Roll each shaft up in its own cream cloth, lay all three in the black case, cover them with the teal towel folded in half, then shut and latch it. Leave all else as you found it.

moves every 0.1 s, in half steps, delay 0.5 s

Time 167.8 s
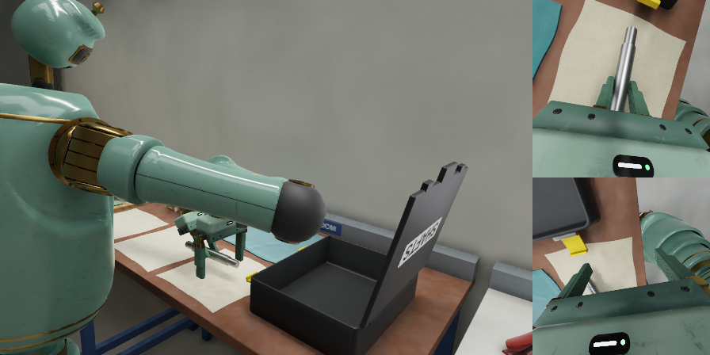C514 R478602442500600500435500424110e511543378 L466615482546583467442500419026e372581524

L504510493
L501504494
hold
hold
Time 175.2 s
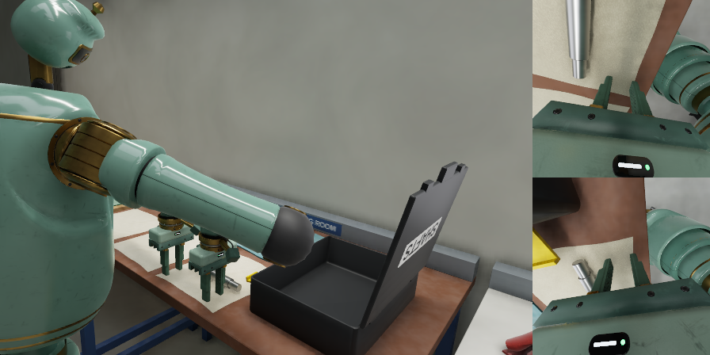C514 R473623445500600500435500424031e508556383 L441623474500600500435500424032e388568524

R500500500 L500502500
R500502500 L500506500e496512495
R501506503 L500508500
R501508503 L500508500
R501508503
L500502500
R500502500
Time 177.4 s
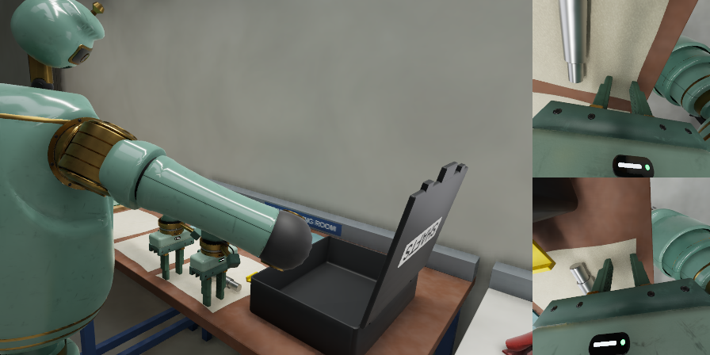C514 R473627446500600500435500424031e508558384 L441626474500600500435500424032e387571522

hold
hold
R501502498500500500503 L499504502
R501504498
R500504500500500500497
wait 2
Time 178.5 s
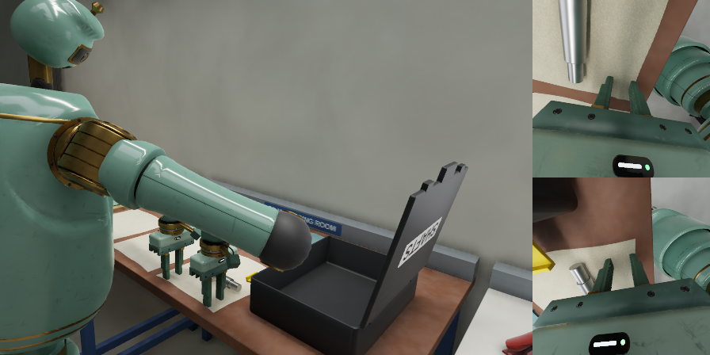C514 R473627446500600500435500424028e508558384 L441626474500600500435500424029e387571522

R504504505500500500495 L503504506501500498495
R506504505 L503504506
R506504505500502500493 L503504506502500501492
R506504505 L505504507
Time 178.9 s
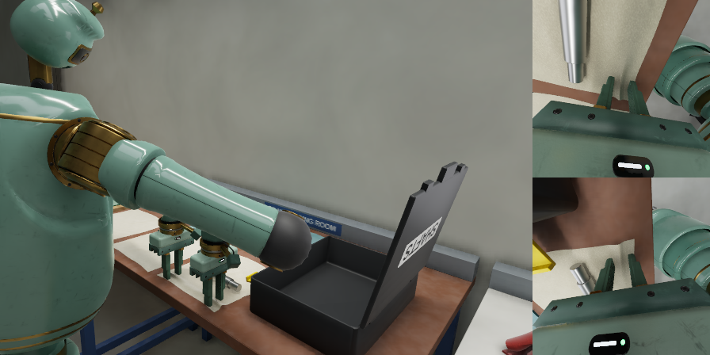C514 R473627446500600500435500424025e508558384 L441626474500600500435500424025e387571522

R504504505500500500495 L505504507500500500495
R504504505 L503504506
R504504505 L502504505
hold
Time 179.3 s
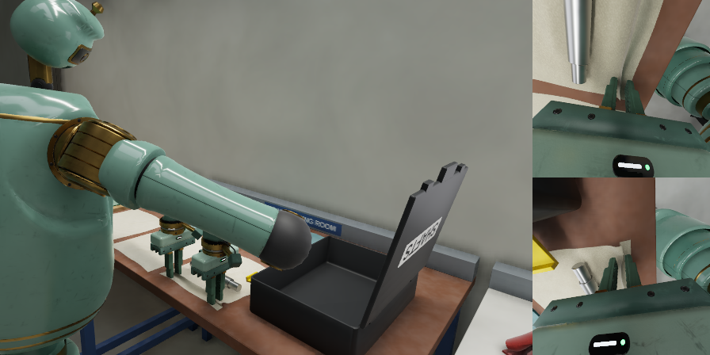C514 R474627447500600500436500424014e508558385 L442626475501600500435500424015e386571522

hold
R500506500
hold
hold
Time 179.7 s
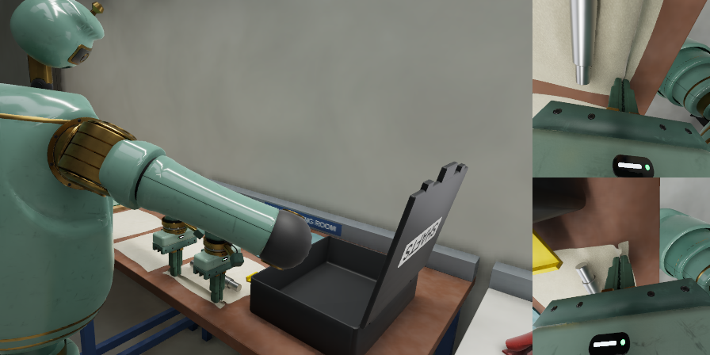C514 R475627448500600500435500424002e508558385 L443626476500600499435500424002e387570522

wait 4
R500500500497500501500 L500500504
R501494503 L502494505499500502500
R503484504496500503500 L503484504497500505500
R504474505494500503500 L503476504496500507500
R506474505493500505500 L504474505495500506500
R507476508493500505500 L507474508493500505500
R506478510493500505500 L508476511493500505500
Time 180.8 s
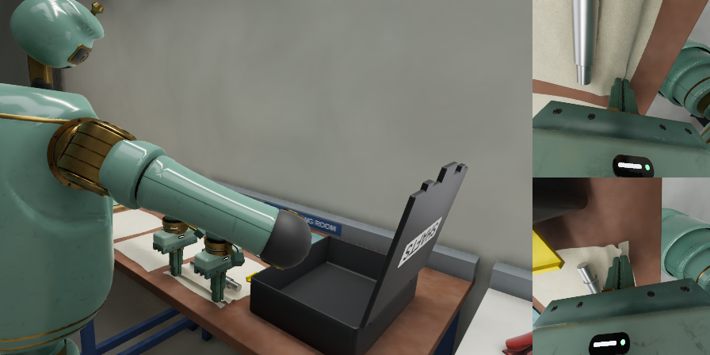C514 R475627448500600500435499424002e508558386 L443626476500600500435500424002e387570523

R508478511493500505500 L510478512495500506500
R510480512493500505500 L511480513495500506500
R512482515493500505500 L511482513493500505500
R513484518492500507500 L512486515493500505500
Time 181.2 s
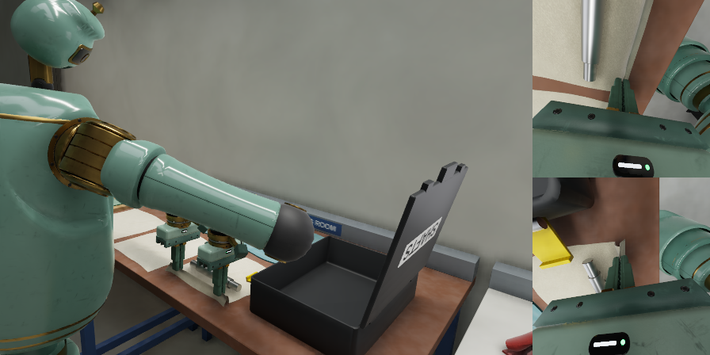C514 R476623449497600496435495424002e509555388 L444622477496600497435495424002e388567524

R514486516492500507500 L513490518492498507500
R514492516494500508500 L514492516492500507500
R516496517492500507500 L514494516492500507500
R515498519492500507500 L514498516492500507500
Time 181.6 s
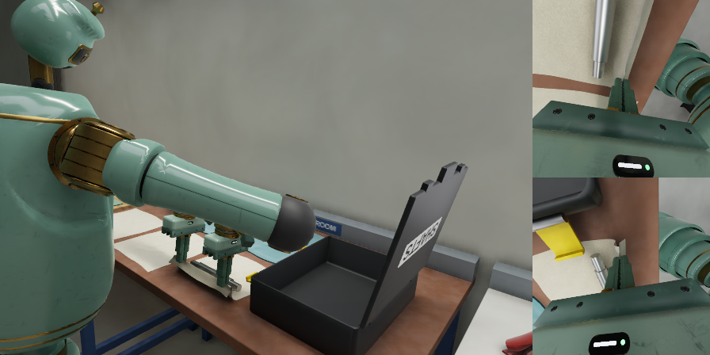C514 R478618452493599491436489424002e510553391 L446617480492599492435489425002e390564525

R515500519492500507500 L515502519492500507500
R514506516492500507500 L514506516492500507500
R512510515489500508500 L511508513491500509500
R511512514489500508500 L510512512489500508500
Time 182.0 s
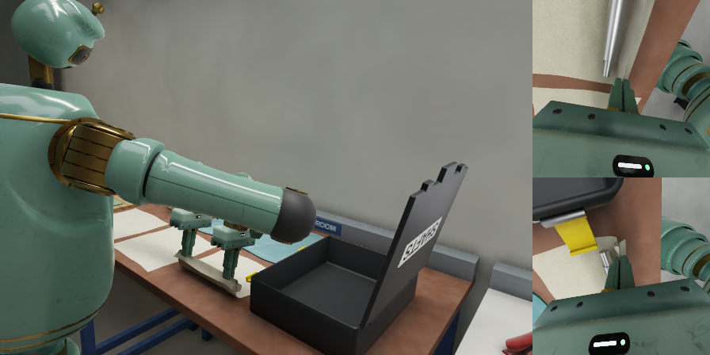C514 R481616455488598485436481425002e511551395 L449615483487598486436481425002e391562524

R510512512489500508500 L510512512489498508500
R509512509491500509500 L508512511489498508500
R507512508492500507500 L506510510491500509500
R503510506493500505500 L505508507493500505500
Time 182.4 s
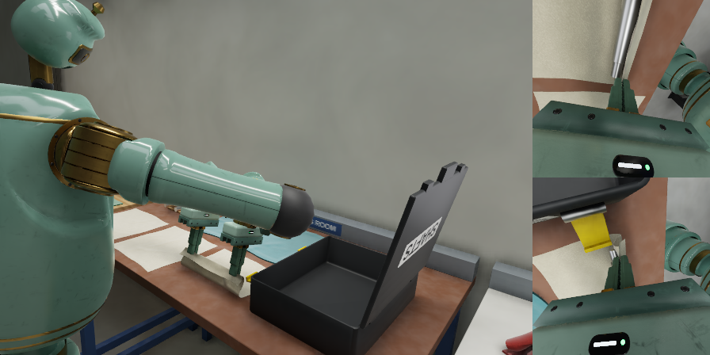C514 R484616459482596479438473427002e510551401 L452615487482596480437473427002e394561523

R503506504494500503500 L504506505495500504500
R501502503
R500500500499500502500
hold
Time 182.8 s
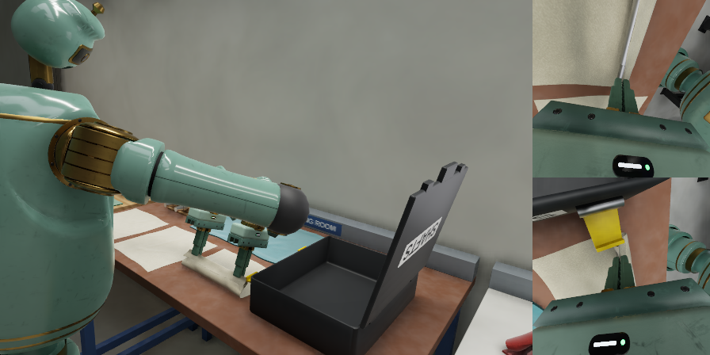C514 R487619462476593471440463429002e509553407 L454618490476593472440463429002e396562519

hold
hold
R502500501 L499502502
R503502504 L501502503
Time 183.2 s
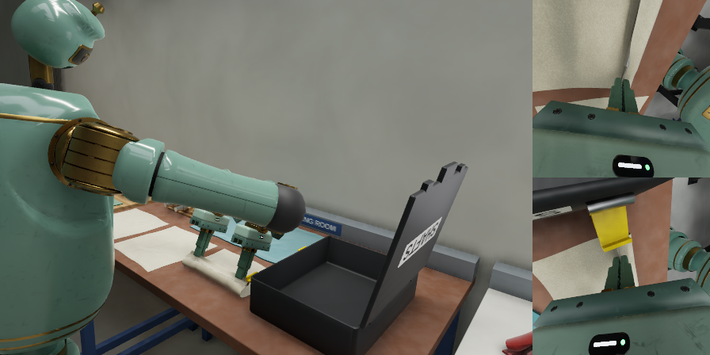C514 R487620463473591468441458431002e508553411 L455619491472591468441458431002e399562517

R502504505 L504504505
R504504505500500500510 L505504507500500500510
R504502505500500500506 L503502506500500500506
R504502505500500500506 L503502504500500500509
R503500504 L503500504
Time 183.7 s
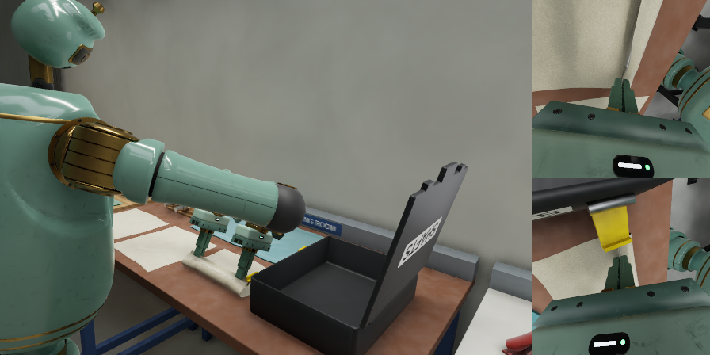C514 R488620463473591468441458431002e508554411 L455620491472591469441458431002e399562517

R503500504501500498506 L504500502500500500515
R503498504 L503498504
R503496504500500500503 L503496504
R503490506 L503490506500500500503
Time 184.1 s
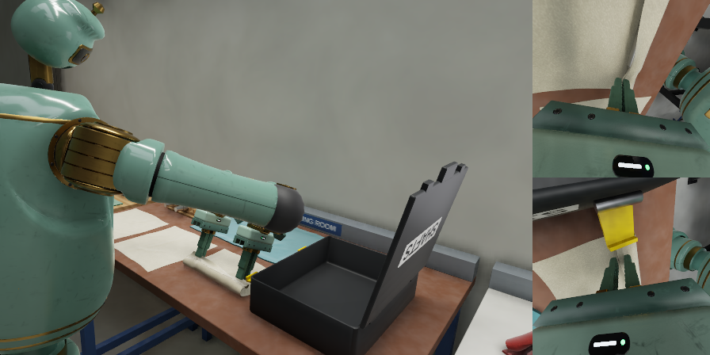C514 R489621464473590467441457431010e507554412 L456621492472591468441458431002e400562516

R505482507 L507482508500500500504
R509478509 L509476509
R508476511 L509476509
R507478508 L507480508
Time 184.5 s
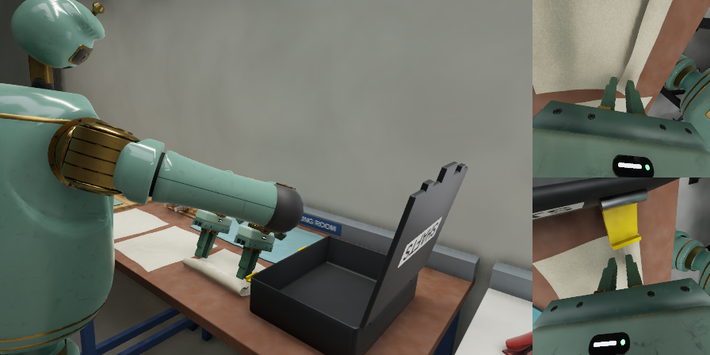C514 R489621465473591468441458431017e507554413 L457621493472591468441458431017e400561515

R504484505500500500503 L504484505
R501492503 L501490503
L500496500
R500498500
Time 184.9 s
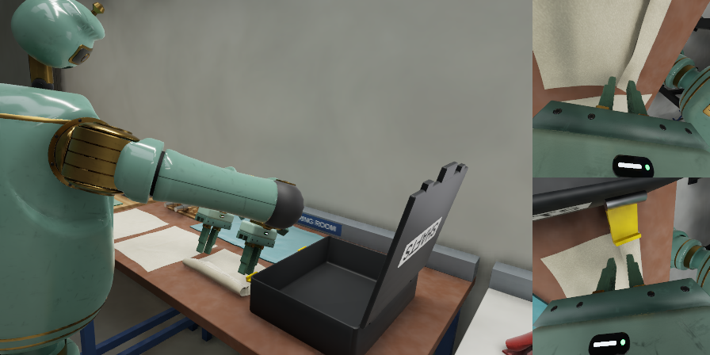C514 R491618467473591468441458431020e507552414 L458618494472591468441458431021e402559515

hold
hold
hold
R498500499502498496500 L495496502501500498500
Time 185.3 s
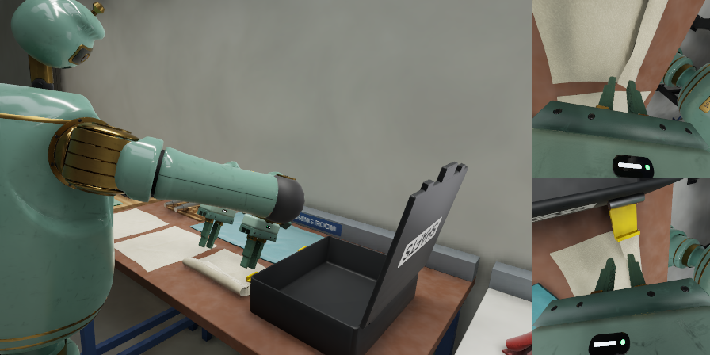C514 R492615468473591468441458431023e508550415 L459614496472591468441458431021e403557515

R496500498503494495503 L488494505505500496503
R494498499505488491500 L479488510507500495500
R493498501505482487507 L473484513509500491500
R490498502507478481500 L467480517510500489500
R490498502508474480504 L460476520513500489505
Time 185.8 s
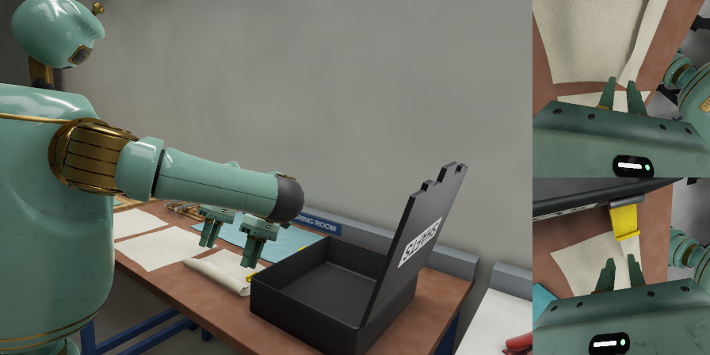C514 R492615468473591468441458431023e508550415 L459614496472591468441458431021e403557515

R490498502508472480500 L458474521513500489500
R490498502508472480504 L459474519513498489500
R489496503511474479500 L457476518512496490500
R489496503511474479504 L453478516512492490506e451494533
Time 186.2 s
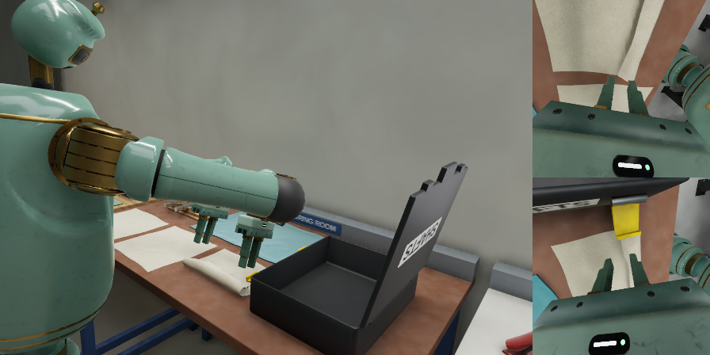C514 R491615468484593468446465424030e508550415 L455612498477594474439466428024e397557521

R490496502508474480500 L452484514511488492500
R487498503508472480504 L452486511510484494503
R488496505508472480500 L452488511509482496500
R489496503509472478504 L450488510511478497504
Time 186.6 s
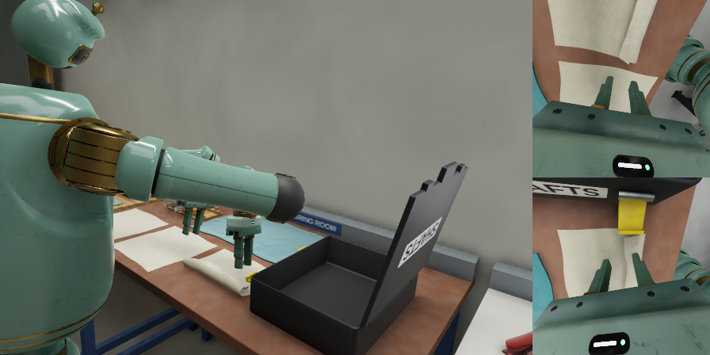C514 R489615469504596474458478412038e508550415 L446607502486598483437478425029e386555532

R489496503509474478500 L450488510511478497500
R487496504509472478504 L450488510509478496500
R487494507508472480500 L453490507507480495500
R488494505508472480504 L461490507506482497503
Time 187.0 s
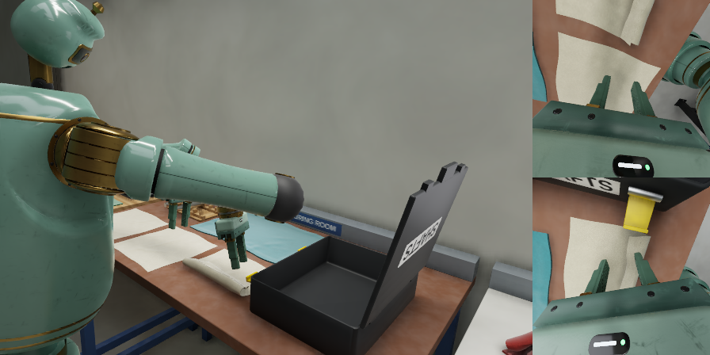C514 R487614470523596483474490404046e507550416 L436603505494599490444488418038e375554539

R488494505510474480500 L472492506505488498500
R487496504509474478504 L482494504503492499500
R487494504509474478500e493518505 L491498500
R486494506508472480504e493518501
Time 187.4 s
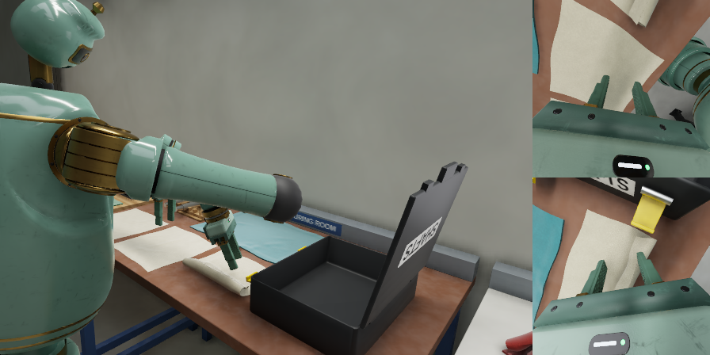C514 R484613471541591496493499400054e507551417 L426601507499600497458497410042e365551544

R486494506508472480500
R486494506509472478504
R486496506509472478500
R486498506511472479503
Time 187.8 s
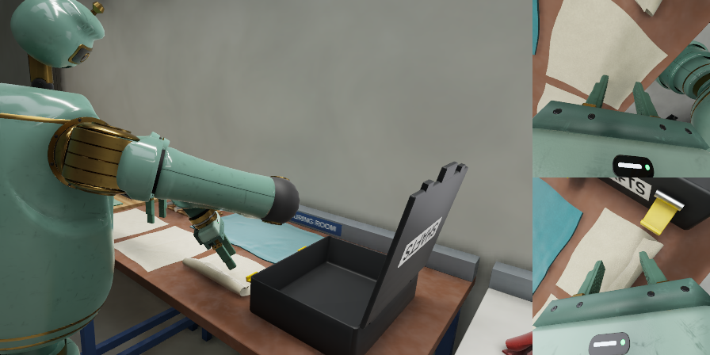C514 R482612472554584511513505401062e506552419 L421600509501600500465500406045e358548546

R487502507511474479500
R488506505508474480500
R488510505508472480500
R488510505509472478505
